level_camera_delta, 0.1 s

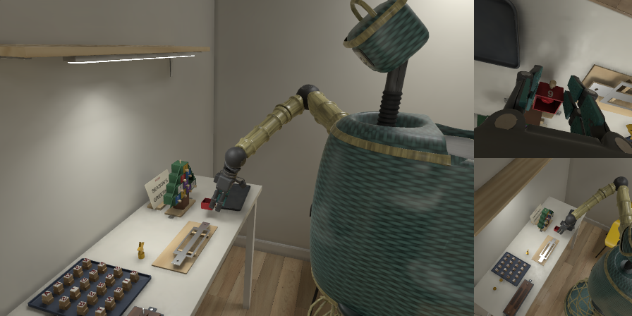R -61 649 1212, -30 95 9, -29 0 -96, 47. Base. Camera 722, 1 34 94, 100 -3 0

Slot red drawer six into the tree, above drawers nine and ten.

R493458518500500500496 B500500500
